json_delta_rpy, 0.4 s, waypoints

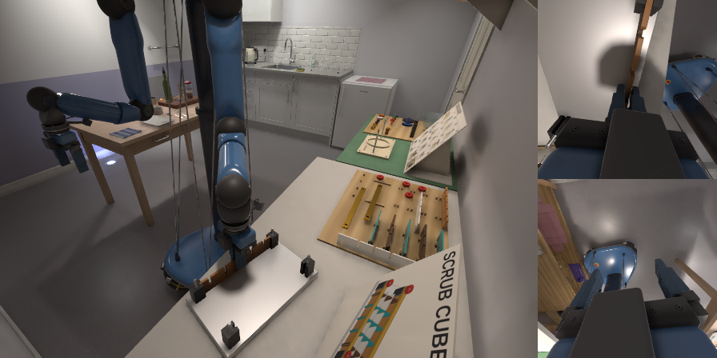R 396 -237 981, 0 0 -100, 0 -100 0, 94. L 417 440 868, 1 0 -100, -36 -93 -1, 13. Base. Camera 786 699 1400, -77 -36 -53, -43 90 1

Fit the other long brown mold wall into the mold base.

{"right": {"position": {"x": 0.1, "y": -0.1, "z": -0.3}}, "left": {"position": {"x": 4.7, "y": 2.6, "z": 42.2}}}
